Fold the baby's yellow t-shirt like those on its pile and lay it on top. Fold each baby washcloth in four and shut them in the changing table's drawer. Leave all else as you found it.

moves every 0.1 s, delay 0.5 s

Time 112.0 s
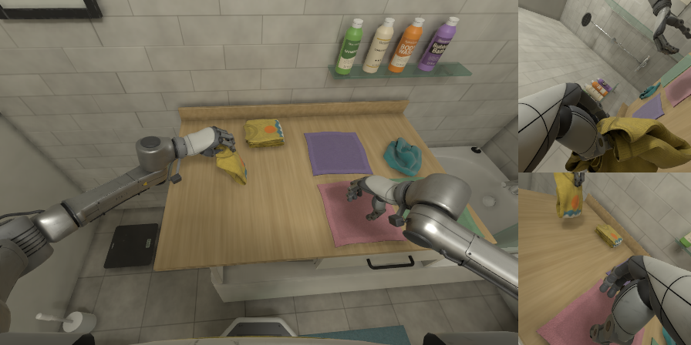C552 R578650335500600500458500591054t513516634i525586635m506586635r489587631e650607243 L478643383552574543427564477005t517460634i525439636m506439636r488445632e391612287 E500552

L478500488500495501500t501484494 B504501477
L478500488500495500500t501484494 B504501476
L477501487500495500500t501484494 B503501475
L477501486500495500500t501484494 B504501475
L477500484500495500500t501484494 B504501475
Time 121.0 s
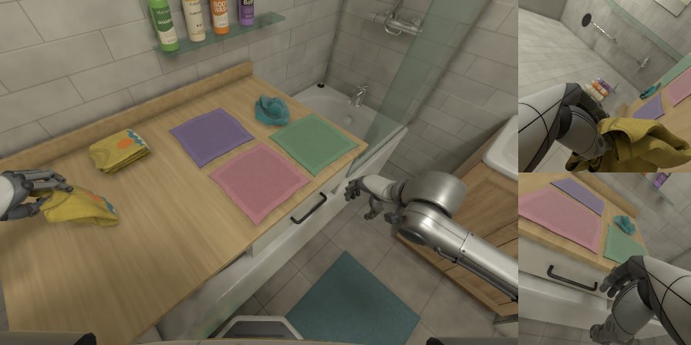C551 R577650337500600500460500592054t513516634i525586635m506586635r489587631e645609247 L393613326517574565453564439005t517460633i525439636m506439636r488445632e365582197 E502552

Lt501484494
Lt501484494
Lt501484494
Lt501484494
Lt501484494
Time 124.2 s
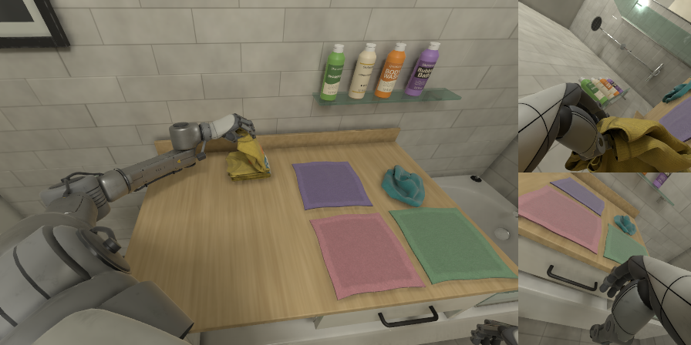C542 R622653275500600500518500598054t513516634i525586635m506586635r489587631e629612163 L495620432567564539435575488005t517460634i525439636m506439636r488445632e406601336 E535542

Lt501484494
Lt501484494
Lt501484494
Lt501484494
L502502501t501484494
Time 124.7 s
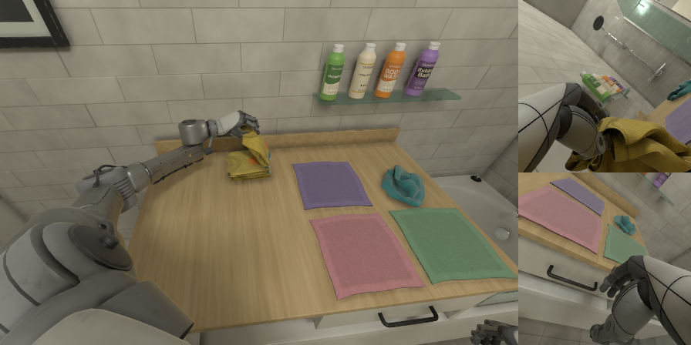C542 R622653275500600500518500598054t513516634i525586635m506586635r489587631e628612163 L498622442568562538436576489004t517460634i525439636m506439636r488445632e418602344 E535542

Lt501484494
Lt501484494
Lt501484494
Lt501484494
Lt501484494
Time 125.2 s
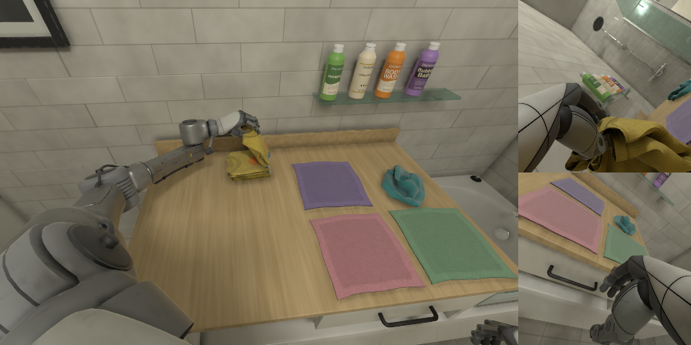C542 R622653275500600500518500598054t513516634i525586635m506586635r489587631e629612163 L498622442568562539437577489004t517460634i525439636m506439636r488445632e419602344 E535542

Lt501484494
Lt501484494
Lt501484494
Lt501484494
Lt501484494
Lt501484494
Lt501484494
Lt501484494
Lt501484494
Lt501484494
Lt501484494
Lt501484494
L501503500t501484494
L501507499t501484494
L500511499t501484494
L499513498t501484494
L498514498t501484494
L495513498t501484494
L491513499499500501500t501484494
L487513498t501484494
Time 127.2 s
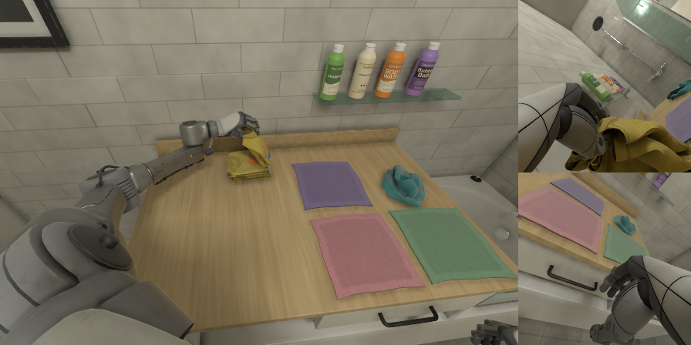C542 R622653275500600500518500598054t513516634i525586635m506586635r489587631e629612163 L498624442568562539437577489004t517460634i525439636m506439636r488445632e420603344 E535542

L485513498t501484494
L484513498500500501500t501484494
L485514498500500502500t501484494
L487515497500500503500t501484494
L489517497499500504500t501484494
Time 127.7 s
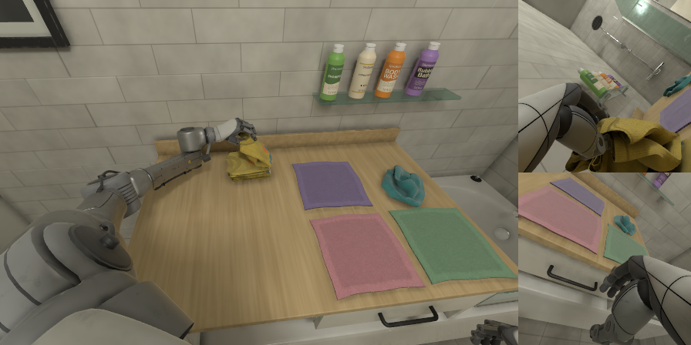C542 R622653275500600500518500598054t513516634i525586635m506586635r489587631e629612163 L494630441568562538436576489004t517460634i525439636m506439636r488445632e420605343 E535542

L490517497499500504500t501484494
L492517498499500503500t501484494
L494516499500500504500t501484494
L496515499499500504500t501484494
L498514499499500504500t501484494
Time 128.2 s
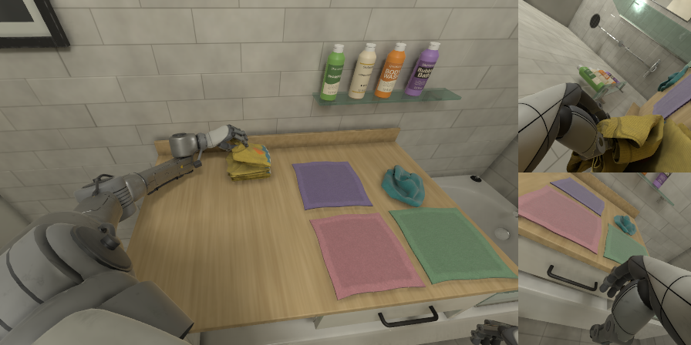C542 R622653275500600500518500598054t513516634i525586635m506586635r489587631e629612163 L486637440566564538434575489005t517460634i525439636m506439636r488445632e418606341 E535542

L499514499499500504500t501484494
L499513499500500504500t501484494
L500509499500500503500t501484494
Lt501484494
Lt501484494
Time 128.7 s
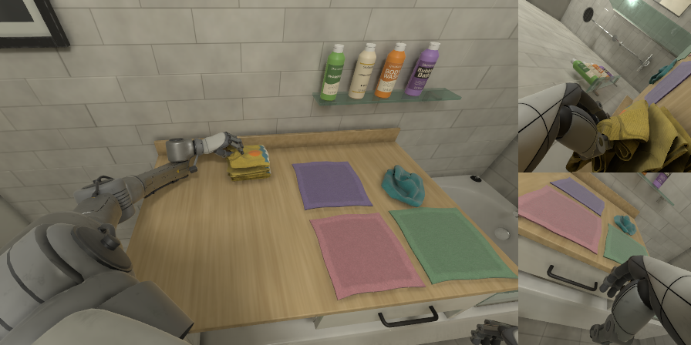C542 R622653275500600500518500598054t513516634i525586635m506586635r489587631e629612163 L482645439562569537430570488005t517460634i525439636m506439636r488445632e417607340 E535542

Lt501484494
Lt501484494
Lt501484494
Lt501484494
Lt501484494
Lt501484494
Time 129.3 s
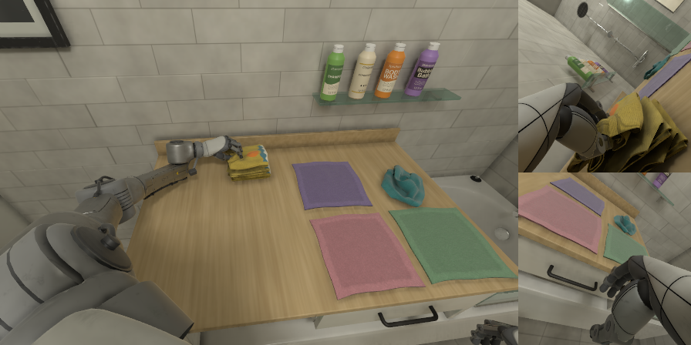C542 R622653276500600500518500598054t513516634i525586635m506586635r489587631e629612163 L481648439559571537427567487005t517460634i525439636m506439636r488445632e418607340 E535542

Lt501484494
Lt501484494
Lt501484494
Lt501484494
Lt501484494
Lt501484494
Lt501484494
Lt501484494
Lt501484494
Lt501484494
Lt501484495
L503502500t501489496i498507497m500504498r500498500
L504501500t500497499i499501499m500500499r500494500
L504501501t499504501i500496500m500496500r500489500
L504500501t500503501i500498500m500497500r500493500
L505500500t499506501i500495500m500495500r500493500
L504500500500500499500t499504501i500498500m500498500r500498500
L504499500t499507500i500495500m500496500r500496500
Lt499505500i500499500m500499500r500499500
L503499500t499508500i500497500m500497500r500496500
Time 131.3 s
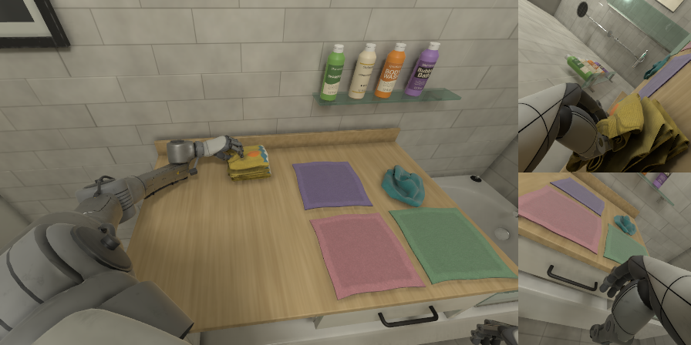C542 R622653276500600500518500598054t513516634i525586635m506586635r489587631e629612163 L482648439559571537427567487009t517461634i525436636m506436636r488437632e418607340 E535542

L503499500t499505500i500499500m500499500r500498500
L502499500t499508500i500496500m500496500r500495500
Lt499505500i500498500m500498500r500498500
L501500500500500499500t499508500i500496500m500495500r500496500
L502499500t499505500i500498500m500498500r500498500
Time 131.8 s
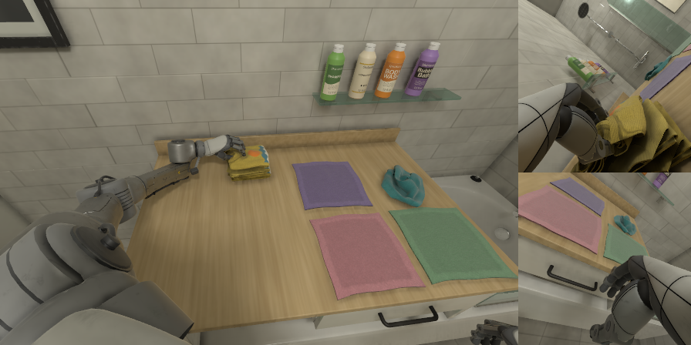C542 R622653275500600500518500598054t513516634i525586635m506586635r489587631e629612163 L483647439560571537428568487019t516467634i525431635m506432636r488432632e418607340 E535542

L502499500t499508500i500495500m500495500r500495500
L501499500t499506500i500497500m500498500r500498500
Lt499508500i500495500m500495500r500495500
L501500500t499506500i500498500m500497500r500497500
L501499500500500499500t499508500i500495500m500495500r500495499
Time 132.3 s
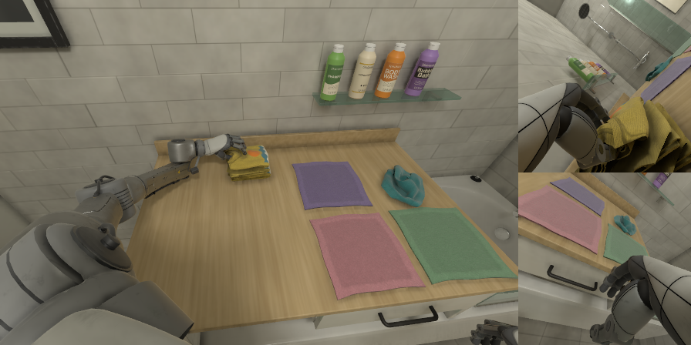C542 R622653275500600500518500598054t513516634i525586635m506586635r489587631e629612163 L483646439561570537428569487031t515474634i525427635m506427636r488426632e418607340 E535542

Lt499506500i500497500m500497500r500498499
L501500500t499507500i500495500m500496500r500496500
L500500499i500498500
L496500499t499507500i500497500m500496500r500496500
L489500498i500498500
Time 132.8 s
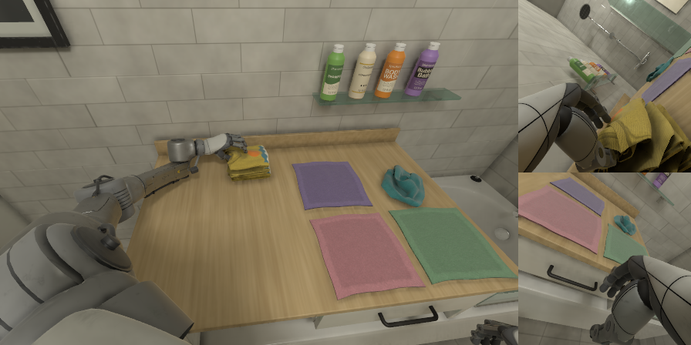C542 R622653276500600500518500598054t513516634i525586635m506586635r489587631e629612163 L483645439561570537428569487043t514480634i525422636m506421636r488421632e417607340 E535542

L477500496t499506500i500497500m500497500r500497500
L467500493
L465498492500500501500t499504500
L468496493500500502500t500502501
L471492493499500502500t501496501
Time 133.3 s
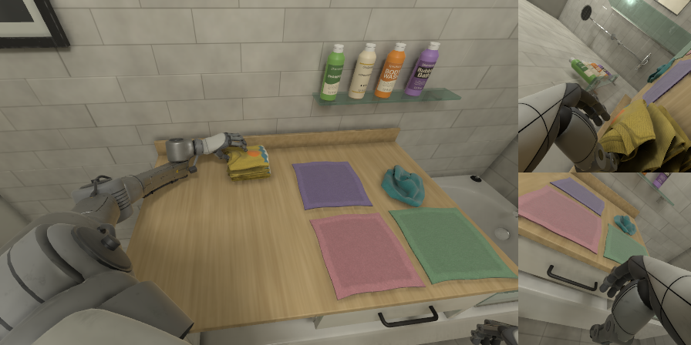C542 R622653276500600500518500598054t513516634i525586635m506586635r489587631e629612163 L481644439561570537429569488054t513486633i525416636m506415636r488415631e416606340 E535542

L475491494499500502500t501495501e484492492
L486494495e491496495
Lt500498500e498500498
L502501500
hold
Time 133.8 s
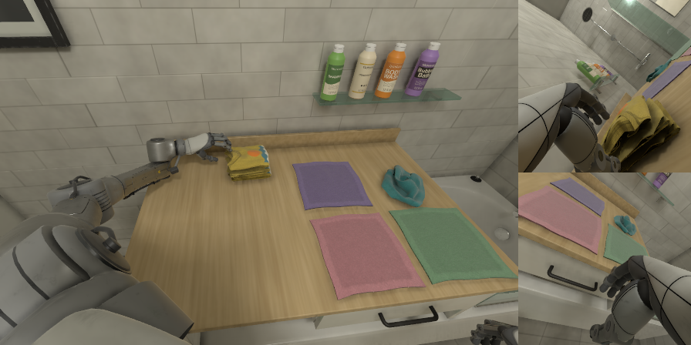C542 R622653275500600500518500598054t513516634i525586635m506586635r489587631e629612163 L465643435560570538428568487061t512491634i525414636m506413636r488413631e408603336 E535542

hold
L504497500499500503500
L506494501498501506500
L509491502497501510500
L513490503497501512500
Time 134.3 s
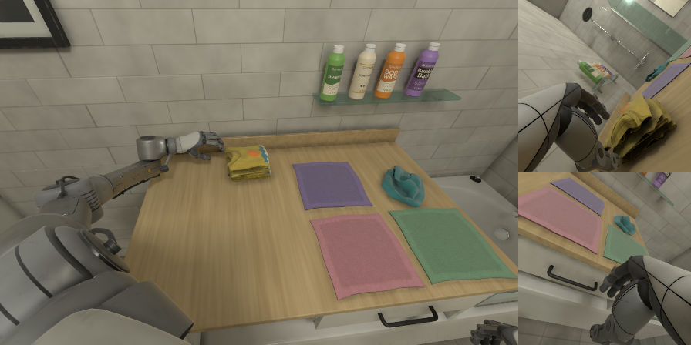C542 R622653276500600500518500598054t513516634i525586635m506586635r489587631e629612163 L459641434559571537427567487056t513486634i525414636m506413636r488413631e404601334 E535542

L517489504496501514500
L521490504495501515500
L525492505495502517500
L528496505495502518500
L535499507494501519500
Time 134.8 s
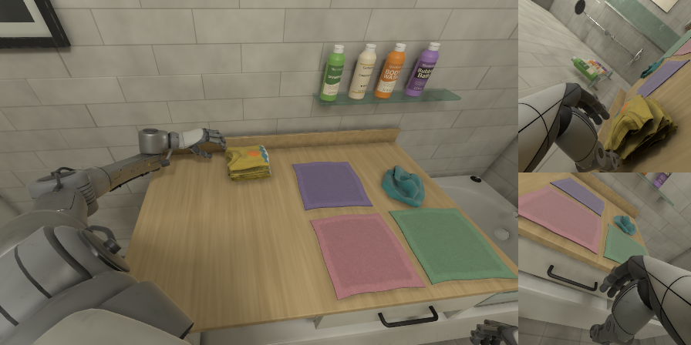C542 R622653275500600500518500598054t513516634i525586635m506586635r489587631e629612163 L461639434552578534421559486056t513486634i525414636m506413636r488413631e402597335 E535542

L541503507494500519500
L540506507495500518500
L535510505495501516500
L523515504496501512500
L512521502498500507500
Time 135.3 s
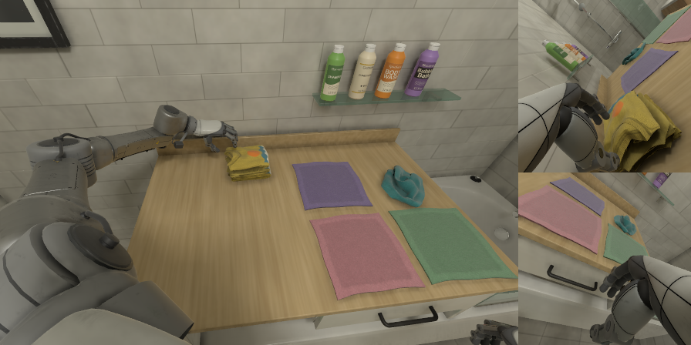C542 R622653275500600500518500598054t513516634i525586635m506586635r489587631e629612163 L472635436529592526407533484056t513486634i525414636m506413636r488413631e405581344 E535542

L504525500499500504500
L502524499500500502500
L502517500
L502508500
hold
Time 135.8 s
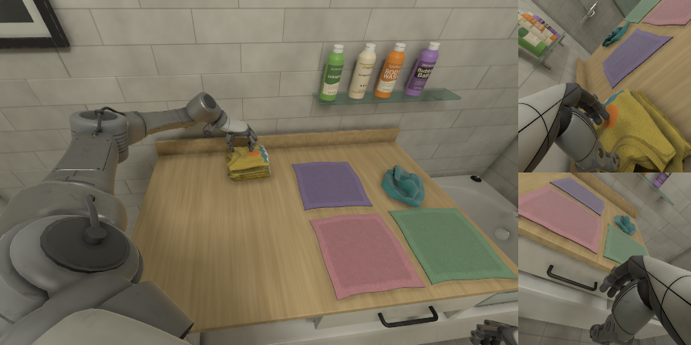C542 R622653275500600500518500598054t513516634i525586635m506586635r489587631e628612163 L486640439503598518402506483056t513486634i525414636m506413636r488413631e421573357 E535542

hold
Lt500499499i500499500
hold
hold
hold
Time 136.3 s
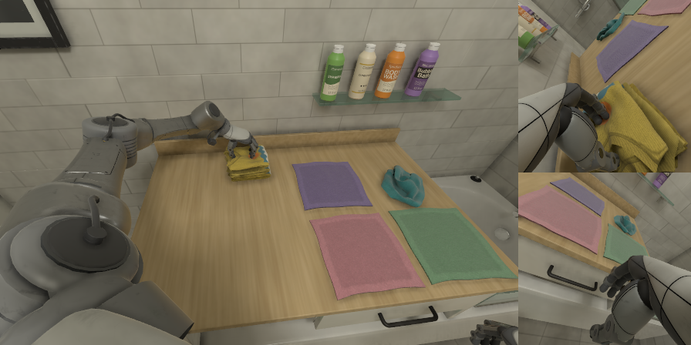C542 R622653275500600500518500598054t513516634i525586635m506586635r489587631e628612163 L486648439501598518402504483056t513486634i525414635m506413636r488413631e425577358 E535542

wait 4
L502493500
L501484500t500500501
L501477499
L501476498i500501500
L502478496499499500500
L504483492498498500500t500499500m500501500r500501500
L508486482497497501500i500501500
L512487473497496501500t500498500i500502500m500502500r500502500
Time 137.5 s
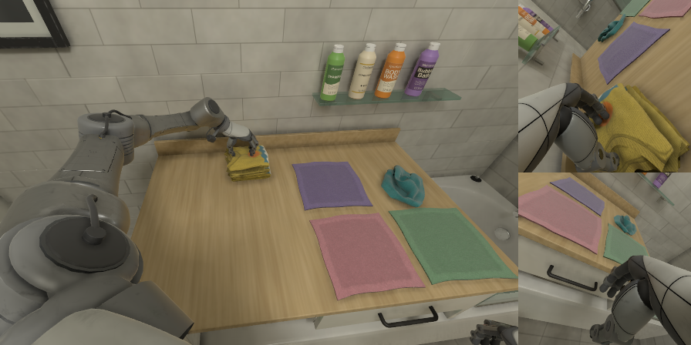C542 R622653275500600500518500598054t513516634i525586635m506586635r489587631e628612163 L486644439500598518402504483056t513485634i525413635m506413636r488413631e424575358 E535542

L515487462497496501500t500496500i500502500
L517489453496496500500t500499500
L519492448496496500500t500496500i500502500m500502500
L521495448496496500500t500499500i500501500m500501500r500501500
L521498451495494500500
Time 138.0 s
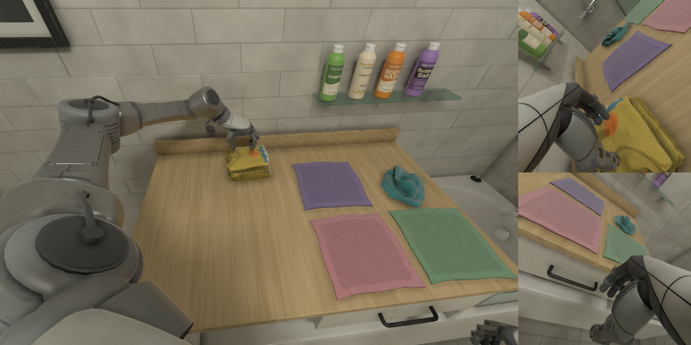C542 R622653275500600500518500598054t513516634i525586635m506586635r489587631e628612163 L487633433499599516402503479054t513484634i525414635m506414636r488414631e419566357 E535542

L521500455495492500500i500501500m500501500r500502500
L523501459496491499500
L523501463497492499500
L517501477497494499500e493503495
L508501490e487516492
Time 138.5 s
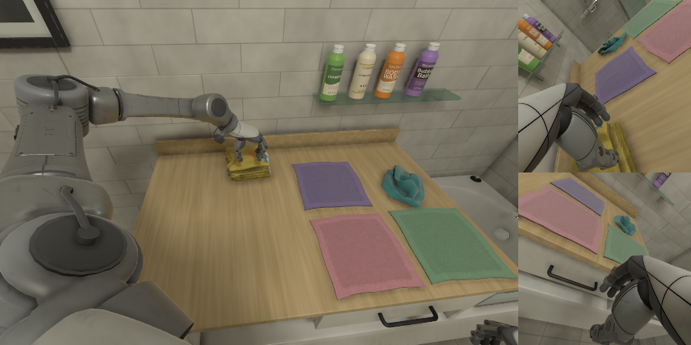C542 R622653275500600500518500598054t513516634i525586635m506586635r489587631e629612163 L496629409498599511404501471048t513481635i525417635m506416636r488415631e411554353 E535542

Le483524490
Re498501502 Le484523490
Re498502503 Le486525490
L503502500e486526489
Le487530488
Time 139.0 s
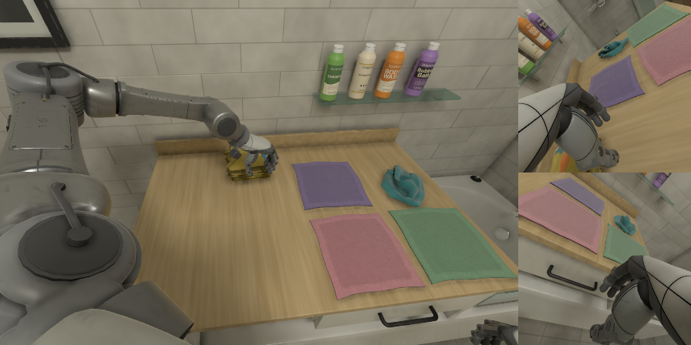C542 R622652276500600500518500598054t513516634i525586635m506586635r489587631e628611164 L504628393498600506409501459047t513481635i525417635m506417636r488417631e411547353 E535542

Le489531488
Le491535487
Le492537486
Le495540485
Le499543484
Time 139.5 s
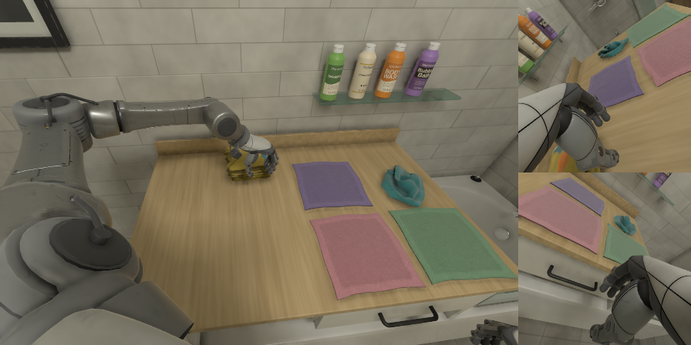C542 R622653275500600500518500598054t513516634i525586635m506586635r489587631e629612163 L504628392498600505409501459047t513481635i525417635m506417636r488417631e407562350 E535542

Le502544483
Le507545483
Le511546482
Le516547481
Le520545481
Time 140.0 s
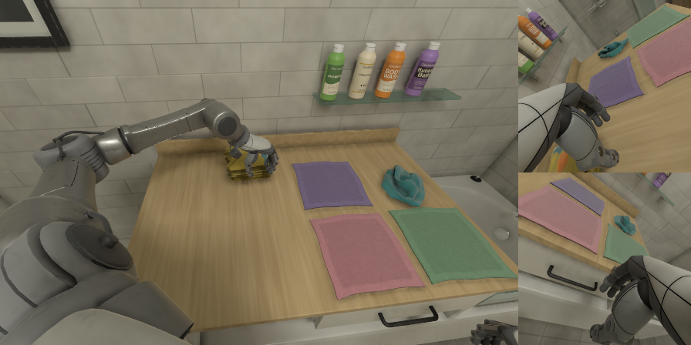C542 R622653275500600500518500598054t513516634i525586635m506586635r489587631e629612163 L504628392499600505409501459047t513481635i525418635m506417636r488417631e408582347 E535542

Le524542481
Le528540482
Le532537482
Le536534483
L508501494500498501500e531527483
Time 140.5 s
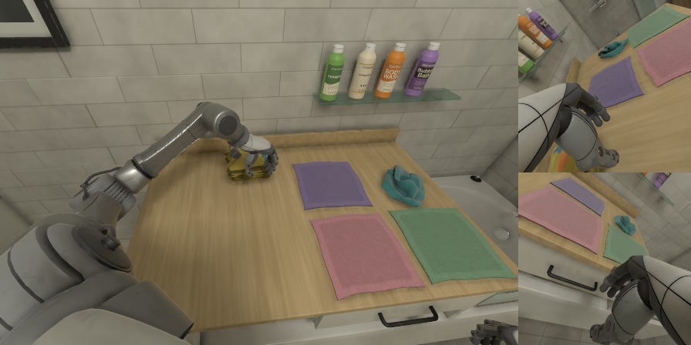C542 R622653276500600500518500598054t513516634i525586635m506586635r489587631e629612163 L504628392499600505409501459047t513481635i525418635m506417636r488417631e416606340 E535542

L518501481499495501500e520520485
L525500473499493500500t500499500i500501500m500501500r500501500
L527500472499492500500
L526500475498493499500
L524501478498494499500
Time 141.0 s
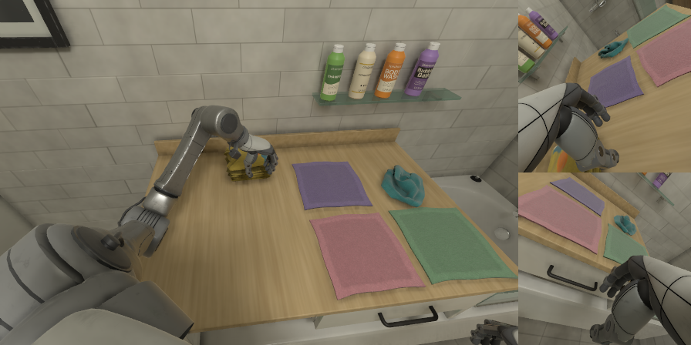C542 R622653276500600500518500598054t513516634i525586635m506586635r489587631e629612163 L504628392499600504409501459047t513481635i525418635m506417636r488417631e435625333 E535542

L521501481498495499500
L518501484499495500500
L513501489499497500500
L507501495
hold
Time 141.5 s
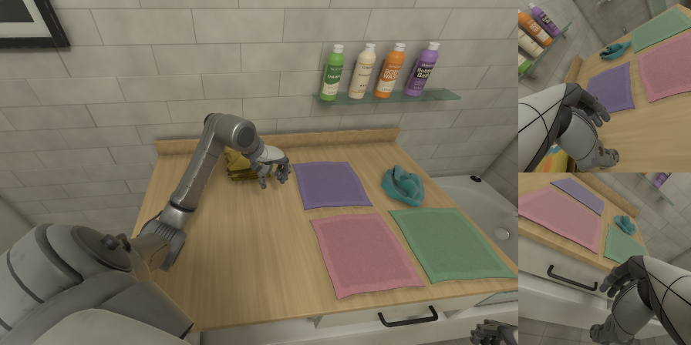C542 R622653276500600500518500598054t513516634i525586635m506586635r489587631e628612164 L515628380499600502415500448046t513480635i525418635m506418636r488418631e445633328 E535542

hold
hold
L502502500
hold
L503503501
